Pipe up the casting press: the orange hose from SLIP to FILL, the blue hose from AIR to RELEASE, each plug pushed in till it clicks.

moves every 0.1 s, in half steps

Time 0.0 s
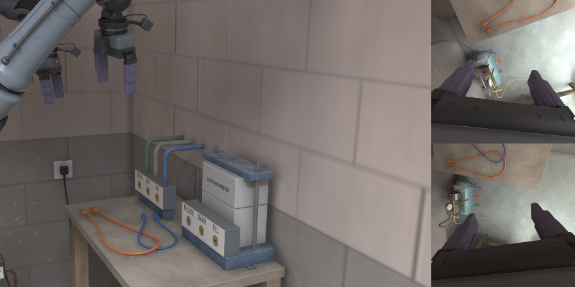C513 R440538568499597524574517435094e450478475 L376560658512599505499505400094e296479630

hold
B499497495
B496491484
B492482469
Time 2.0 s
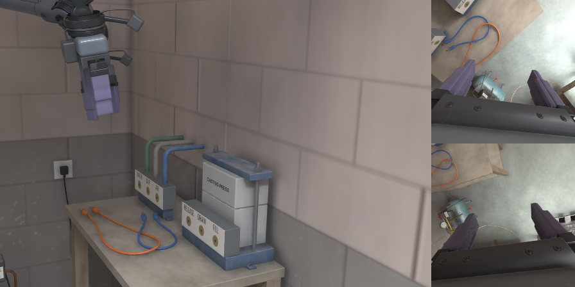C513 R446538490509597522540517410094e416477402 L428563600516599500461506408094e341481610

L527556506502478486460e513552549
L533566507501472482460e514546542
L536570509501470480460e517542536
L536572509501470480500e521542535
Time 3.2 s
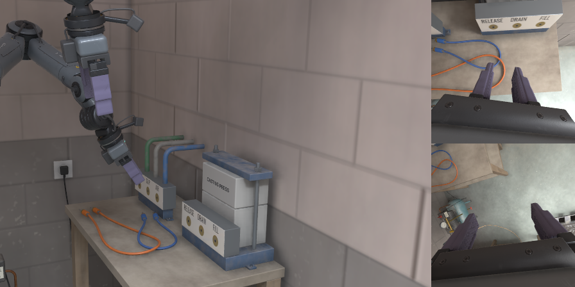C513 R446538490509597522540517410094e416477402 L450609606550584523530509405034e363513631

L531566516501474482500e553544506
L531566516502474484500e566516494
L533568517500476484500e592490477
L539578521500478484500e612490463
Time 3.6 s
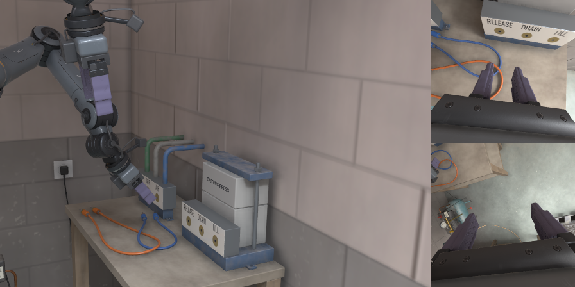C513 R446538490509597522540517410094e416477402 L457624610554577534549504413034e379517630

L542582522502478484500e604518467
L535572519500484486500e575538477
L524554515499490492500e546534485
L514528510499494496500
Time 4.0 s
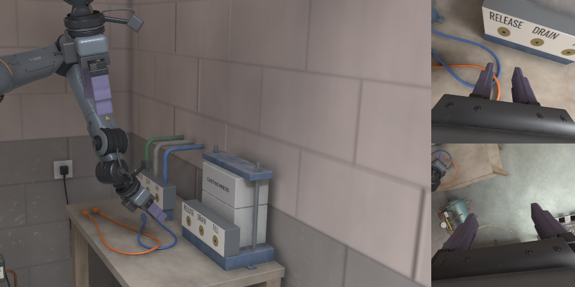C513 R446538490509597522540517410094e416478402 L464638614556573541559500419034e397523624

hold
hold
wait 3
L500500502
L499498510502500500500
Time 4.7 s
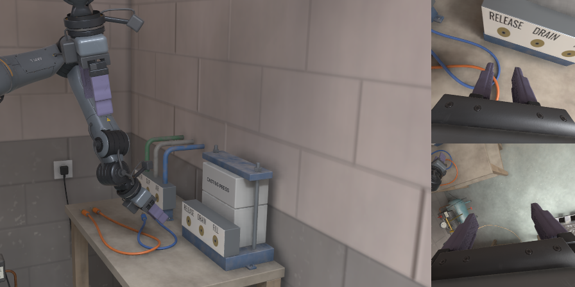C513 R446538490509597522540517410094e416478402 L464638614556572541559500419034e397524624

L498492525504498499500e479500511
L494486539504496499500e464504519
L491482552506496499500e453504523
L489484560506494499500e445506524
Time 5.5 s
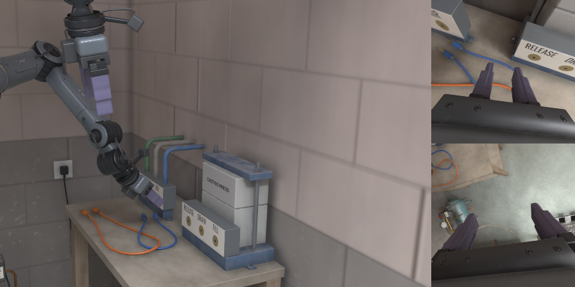C513 R446538490509597523540517410094e416478402 L458633637552570549564505424034e374529633

L472512541500494500500e419558516
L477520526e431566510
L485528506498498500500e444578502
L494532487e453586495
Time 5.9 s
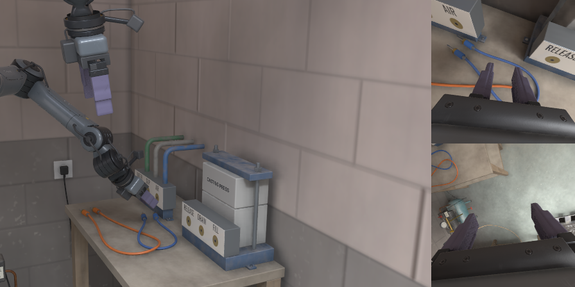C513 R446538490509597523540517410094e416478402 L453637642551570550567505426034e358544636

L504532473498500500500e466586491
L516528459496502499500e482578486
L525526450496504499500e494572485
L530524443496506499500e503570481
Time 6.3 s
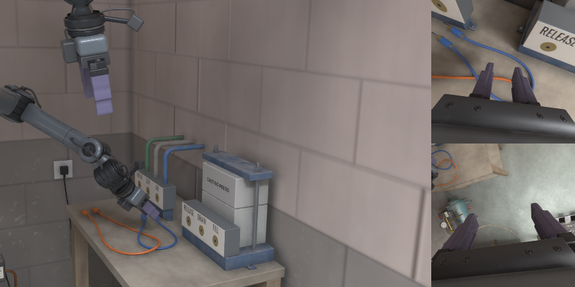C513 R446538490509597522540517410094e416477402 L456644634551571548566503425034e354562633

L532518441496508499500e509560480
L532512443498510498500e512550482
L531508449498508498500e514542484
L524504458498506500500
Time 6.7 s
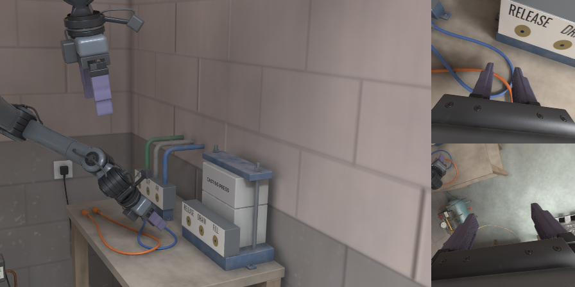C513 R446538490509597522540517410094e416478402 L463647622555572543561501421034e356574629

L518502471498506500500
L510502484
hold
L500500498
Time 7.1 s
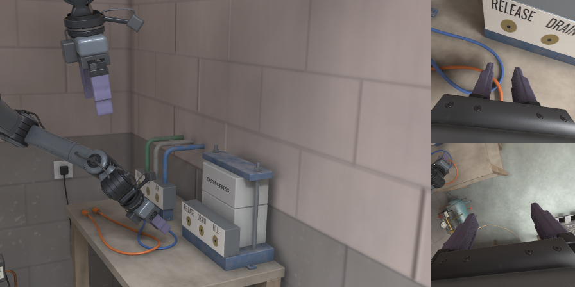C513 R446538490509597522540517410094e416478402 L466648617556572541559500419034e358577627

hold
hold
L516524514
L530546526
L532546526
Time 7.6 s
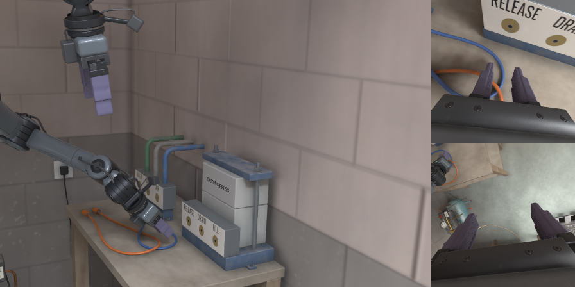C513 R446538490509597522540517410094e416478402 L469653620556573541559500419034e360580626

L525540521
L519536517
L514530512
L510518501
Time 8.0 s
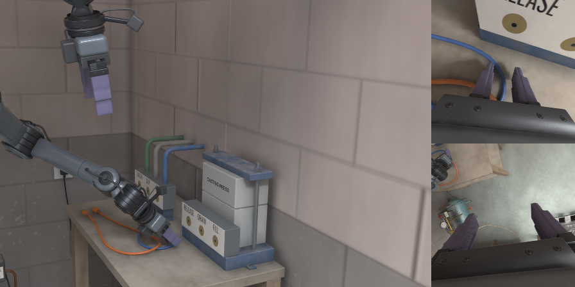C513 R446538490509597522540517410094e416478402 L474661624556573541559500419034e363585623

L506504487
L507500463
L511500440
L516500427
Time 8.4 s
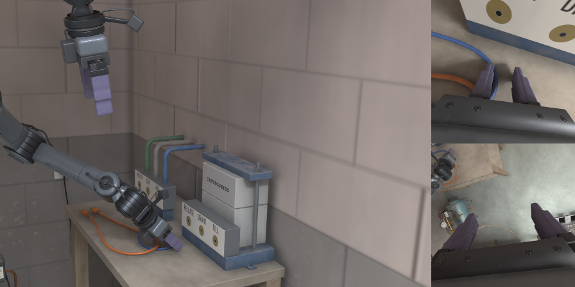C513 R446538490509597522540517410094e416478402 L475661616556572541559500419034e365588620

L516500427
L514500429500498500500
L513496435
L507480463500492500500
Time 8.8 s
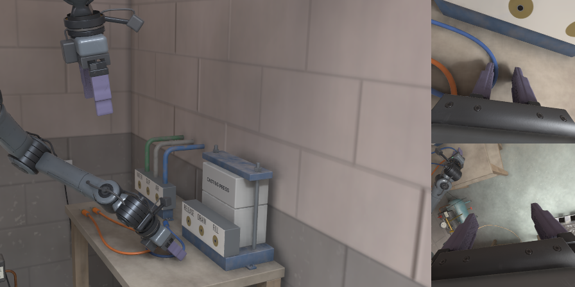C513 R446538490509597522540517410094e416478402 L479661601555572541560500420034e370594615

L498462498500482500500
L486450526500472500500
L472452541500466500500
L454470557502464500500
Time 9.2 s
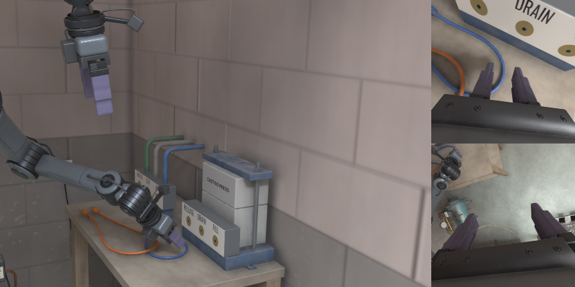C513 R446538490509597522540517410094e416478402 L477653603548572549571500430034e369597613

L441488569502462500500
L436496576500462500500
L436498576500462500500
L436498576502462500500
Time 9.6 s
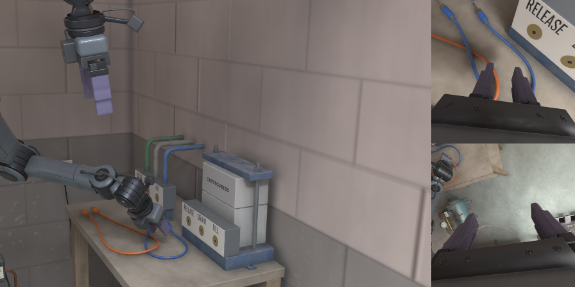C513 R446538490509597522540517410094e416478402 L462650620530572562590500456034e360599612

L436498576502462500500
L436498576502464500500
L436498574500464500500
L434498574500462500500
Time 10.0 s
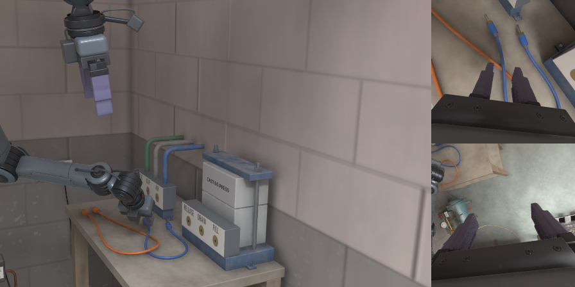C513 R446538490509597523540517410094e416478402 L448649637512572568599500483034e352600611

L434498574502462502500
L436496574502462502500
L436496572502462500500
L435498570502462500500
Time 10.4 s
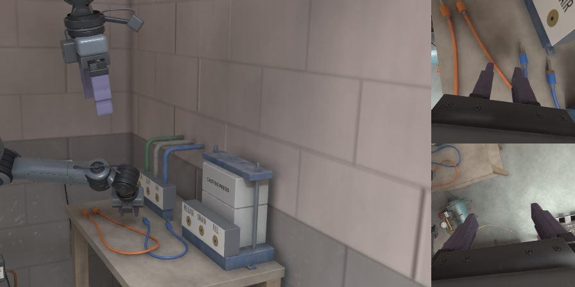C513 R446538490509597522540517410094e416478402 L433649654492571569599500512034e348601609

L435498570500464502500
L436498572500464500500
L436498572502462500500
L435498570502462500500
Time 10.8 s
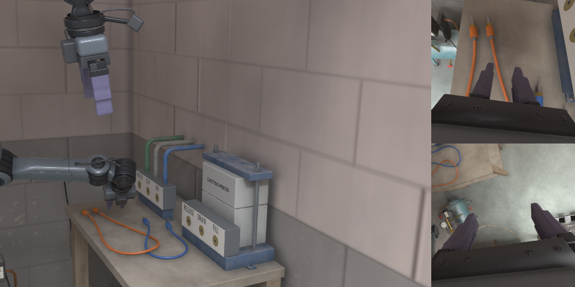C513 R446538490509597522540517410094e416478402 L419649670472571564592500540034e348602609

L439496567500464500500
L448496556500470500500
L460496542502478502500
L477498524502488502500
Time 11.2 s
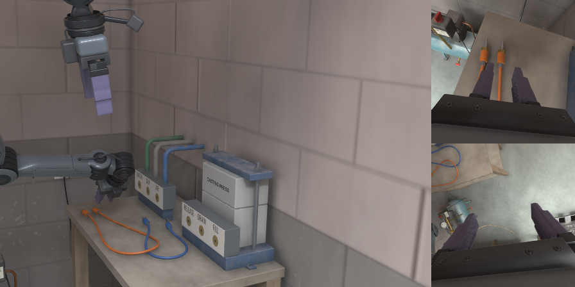C513 R446538490509597522540517410094e416478402 L407648682458571556580500560034e350601610

L495500507500496500500
hold
hold
L488518512
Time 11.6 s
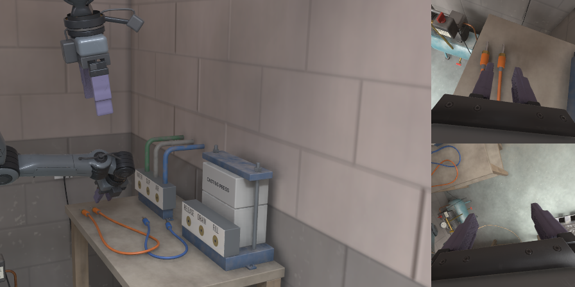C513 R446538490509597522540517410094e416478402 L406648683457571556579500561034e350600610

L477536526
L476542528
L481536523
L486530516
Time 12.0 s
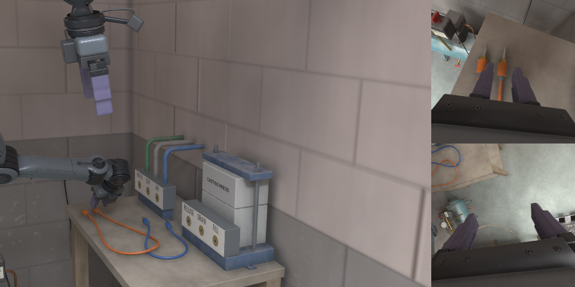C513 R446538490509597522540517410094e416478402 L402656689457571556579500562034e350600611

L490524512
L492522511
L492522511
L495514507
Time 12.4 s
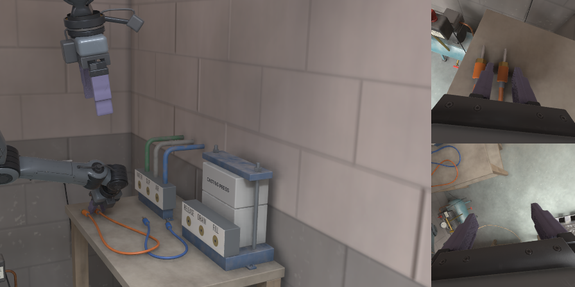C513 R446538490509597522540517410094e416478402 L399661691457571556579500561034e351600611

hold
hold
L500502500500500500466
hold
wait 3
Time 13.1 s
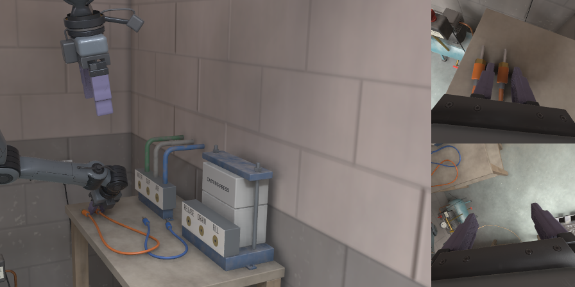C513 R446538490509597522540517410094e416478402 L399662692457571556579500561024e351600611

hold
hold
hold
L504490501500504500500
L510468503500510500500
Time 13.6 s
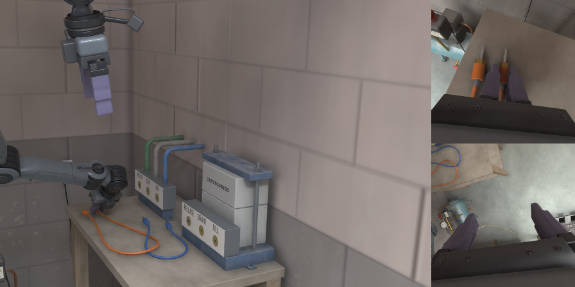C513 R446538490509597522540517410094e416478402 L400661692457571556580500560017e351600611

L517452508500520500500
L522450509500530500500e469498496
L524460509500536500500
L521472505502538500500
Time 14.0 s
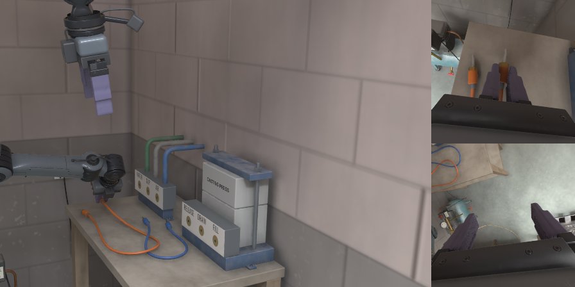C513 R446538490509597522540517410094e416478402 L404651693470571563590500543017e345599610

L519480507502538500500
L519486507500536500500
L519490503500536500500
L519492503500538500500
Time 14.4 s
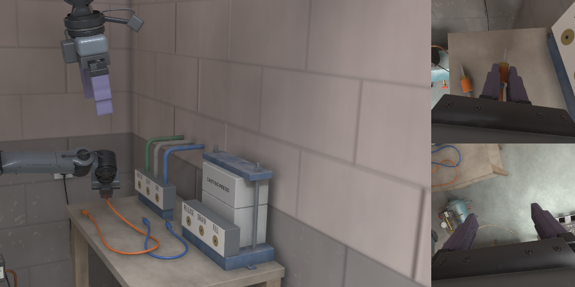C513 R446538490509597522540517410094e416478402 L409648694489571570599500515017e338599609

L517494504500538498500
L516496502500538498500
L516498502500538500500
L516498502500538500500
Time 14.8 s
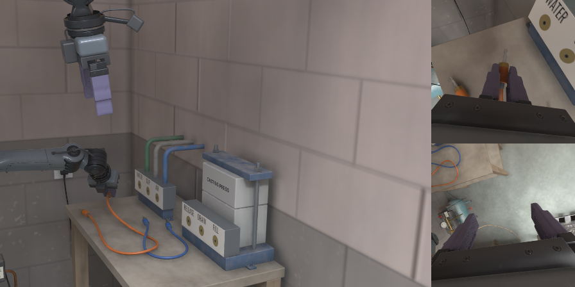C513 R446538490509597522540517410094e416478402 L412647695507571570599500490017e332598608

L516498502500536500500e483498494
L516500500500536500500
L518502499500538500500
L516500502500538500500
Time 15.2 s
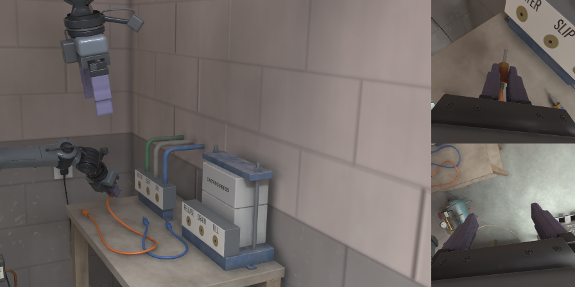C513 R446538490509597522540517410094e416478402 L416647695527571566593500462017e328596608

L518498501500538500500
L518498499500538500500
L520500501500536498500
L521500503500536498500
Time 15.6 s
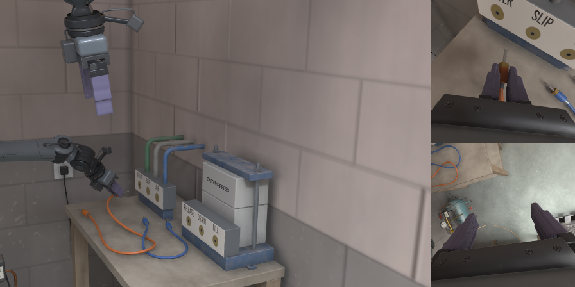C513 R446538490509597522540517410094e416478402 L420647695546570554576500435017e327592611

L525498502500538500500e513480522
L527498502500538500500
L529500506498534500500
L529500508498528500500
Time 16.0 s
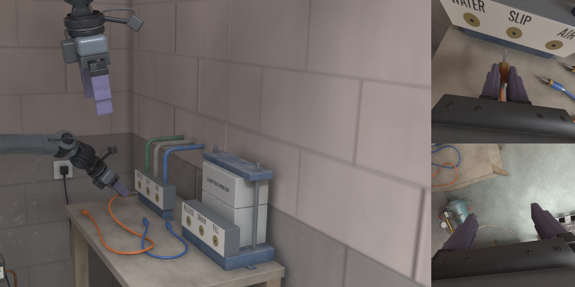C513 R446538490509597522540517410094e416478402 L426647696559571538555500416017e331586617

L523498507500518500500
L510500503
hold
hold
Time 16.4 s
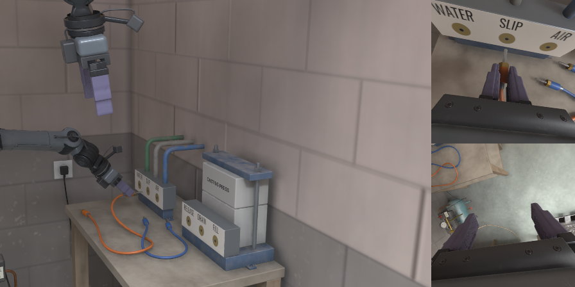C513 R446538490509597522540517410094e416478402 L429647696562571534548500412017e335584620

hold
hold
hold
L498500502
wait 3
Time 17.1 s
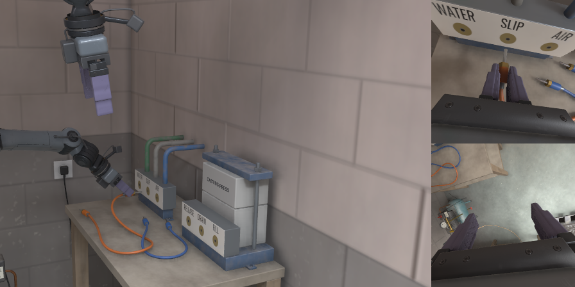C513 R446538490509597522540517410094e416478402 L429647697562571534548500412017e335584620

L515498506500502502500
L528498514
L531496518
L524498513
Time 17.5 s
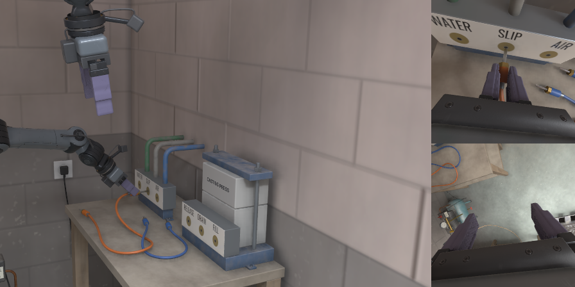C513 R446538490509597522540517410094e416478402 L434646699562571533547500412017e340582623

L522498511
L524496513502500498500
L526492514
L531492516
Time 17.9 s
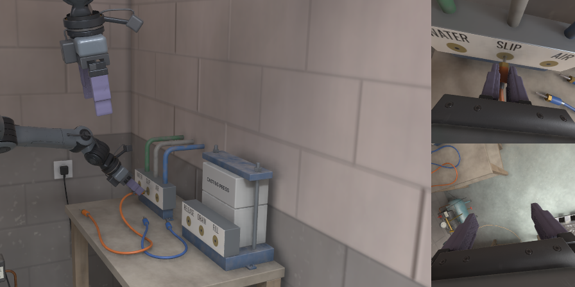C513 R446538490509597522540517410094e416478402 L438646701562571533547500412017e346581624

L533490517
L535490519503500495500
L531490516
L518490510
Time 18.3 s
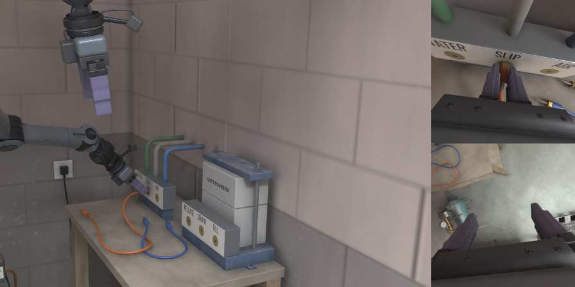C513 R446538490509597522540517410094e416477402 L440647703561572533547500412017e350580626

L509494505501500496500
L498498498502500498500e487512492
L497498496
hold
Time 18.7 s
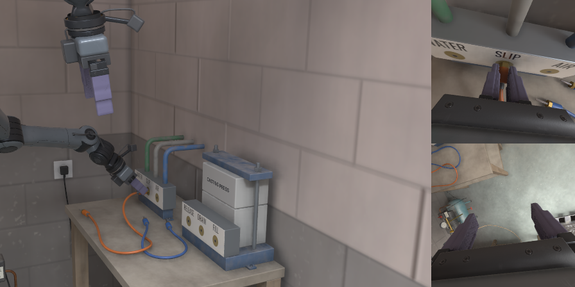C513 R446538490509597522540517410094e416478402 L440647703561572534548501412017e349581625

hold
L499498496500502498515
hold
hold
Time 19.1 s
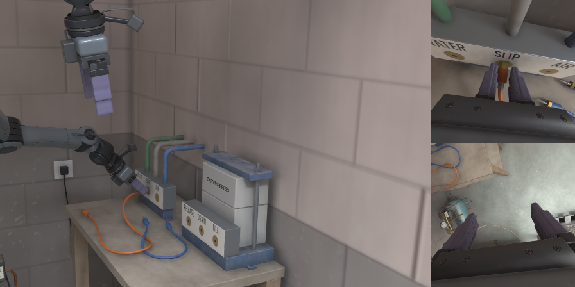C513 R446538490509597522540517410094e416477402 L440646703562571534548500412031e349581625

hold
L498498498
L489486494
L476472487500498500500
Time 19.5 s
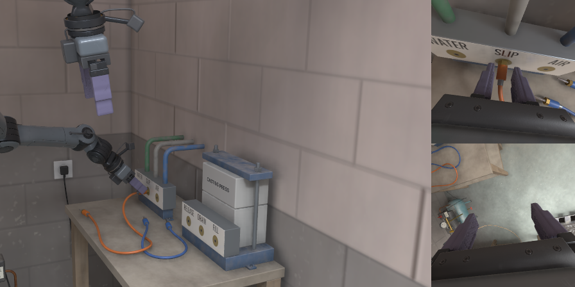C513 R446538490509597522540517410094e416478402 L438644701562571534548500412032e346581624

L463462481500492500500
L456458476498484500500
L460470477498474500500
L467484483500468500500
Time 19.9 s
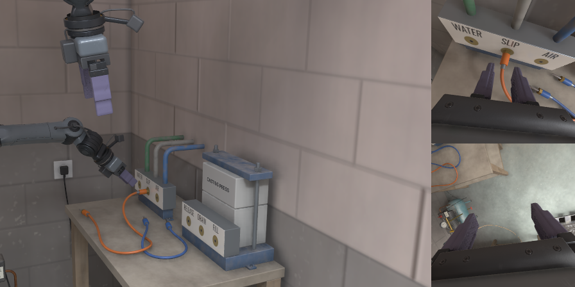C513 R446538490509597523540517410094e416478402 L430637697557571540558500418032e334583620

L471492484500464500500
L474496486500464500500e482530472
L474500486500464500500
L476500485500464500500
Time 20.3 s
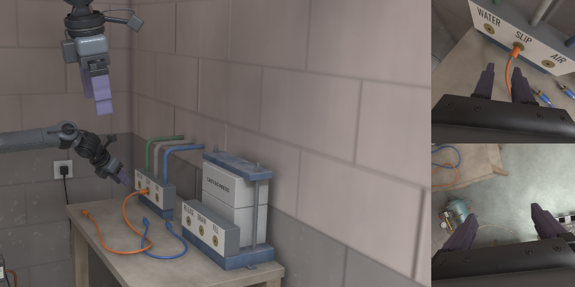C513 R446538490509597522540517410094e416478402 L423636693542571556580500440032e329589614

L476500485500464500500
L476500485500464500500
L476502485500464500500
L475502483498464500500
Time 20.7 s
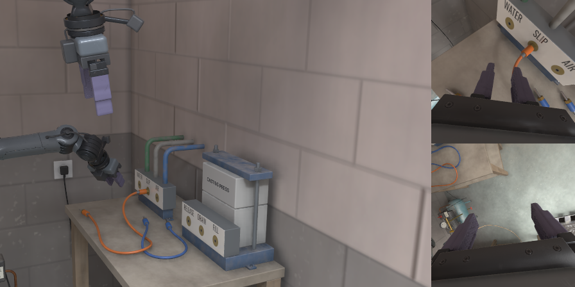C513 R446538490509597522540517410094e416478402 L418636690525571565593500464032e328593611

L475502483498464500500
L475504483500464502500
L473510484500464502500
L473514484500464500500
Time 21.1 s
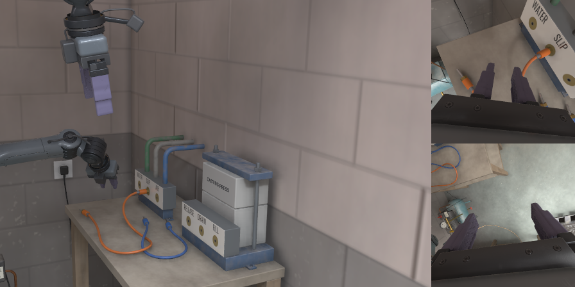C513 R446538490509597522540517410094e416478402 L413637687509572569599500488032e330597608

L473518484500464500500
L475518481500462500500
L475520481500462500500
L475520481498464502500
